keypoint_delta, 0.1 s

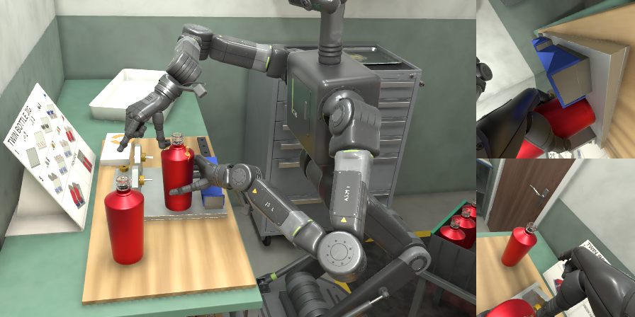R -217 537 1077, -15 98 -13, -74 -20 -65, 73, tips 17 -13 123, 15 106 124, 6 44 74, -10 40 66, -21 39 60. L -138 665 1115, -95 30 -8, 7 -3 -100, 71, tips 16 -4 125, 22 -93 128, 4 -87 126, -13 -90 121, -29 -105 102. Base. Camera 762, 2 46 89, 100 -5 0

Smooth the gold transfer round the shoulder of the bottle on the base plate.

R510490515496500496502501502t499501500i500500500m500500500r500500500l500500500 L501499501499501516501500484t500451491i498526500m501522495r500500500l500503501 B500500500
